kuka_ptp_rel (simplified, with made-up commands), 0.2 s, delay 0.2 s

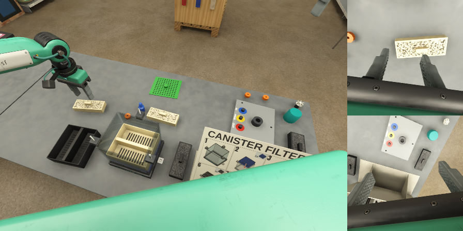R joints -3 124 16 103 126 -93 19, 457 -471 464, 0 0 -100, 0 -100 0, 110. L joints 98 43 -111 93 -85 74 18, 624 256 136, -1 0 -100, 50 86 0, 54. Torso joints 654. Base. Camera 125 -14 633, 55 -11 -83, -19 -98 0

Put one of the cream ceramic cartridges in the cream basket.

R: PTP_REL {A1 0.09, A2 -0.06, A3 -0.05, A4 0.05, A5 -0.04, A6 -0.01, A7 0.01}
L: PTP_REL {A1 -1.20, A2 -0.69, A3 -0.25, A4 -2.17, A5 -0.41, A6 -0.81, A7 1.60}
